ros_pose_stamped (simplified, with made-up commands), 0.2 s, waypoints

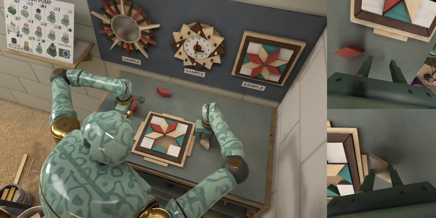R 565 -81 87, 0 0 -100, 64 -77 0, 38. L 378 277 112, 0 0 -100, -90 -44 0, 47. Base. Camera -41 -374 1136, 45 42 -79, 70 -72 1
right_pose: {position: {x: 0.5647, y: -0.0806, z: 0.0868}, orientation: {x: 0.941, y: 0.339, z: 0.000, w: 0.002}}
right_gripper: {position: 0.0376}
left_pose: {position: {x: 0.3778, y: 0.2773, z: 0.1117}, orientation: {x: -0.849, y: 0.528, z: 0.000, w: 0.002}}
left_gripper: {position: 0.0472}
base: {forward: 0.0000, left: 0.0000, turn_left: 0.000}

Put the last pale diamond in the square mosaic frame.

right_pose: {position: {x: 0.5330, y: -0.0542, z: 0.1162}, orientation: {x: 0.949, y: 0.316, z: 0.000, w: 0.002}}
right_gripper: {position: 0.0277}
left_pose: {position: {x: 0.3774, y: 0.2774, z: 0.1118}, orientation: {x: -0.849, y: 0.528, z: 0.001, w: 0.003}}
base: {forward: -0.0001, left: 0.0000, turn_left: 0.000}
